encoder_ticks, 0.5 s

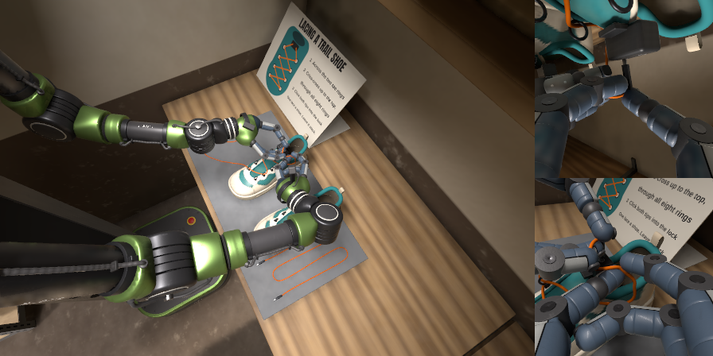R joints 10 15 65 65 -106 -15, 587 -91 157, 49 82 -30, 87 -46 19, 0, tips 0 -8 145, 12 6 145, -12 -21 98. L joints -30 -5 89 -89 -24 -23, 578 -52 177, 68 -65 -34, 74 63 25, 7, tips 0 7 145, 12 -6 145, -12 -29 146. Torso joints 743. Base. Camera 356 -367 800, 19 36 -91, 88 -47 0
2167,2219,2790,2788,839,1881,0,0,-8,145,12,6,145,-12,-21,98,1705,1988,3066,1039,1770,1787,7,0,7,145,12,-6,145,-12,-29,146,743,0,0,2048

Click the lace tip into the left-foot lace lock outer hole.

2167,2220,2788,2788,840,1881,0,0,-7,145,12,4,145,-12,-22,97,1706,1991,3058,1039,1770,1784,7,0,9,145,12,0,143,-12,-29,146,743,0,0,2048
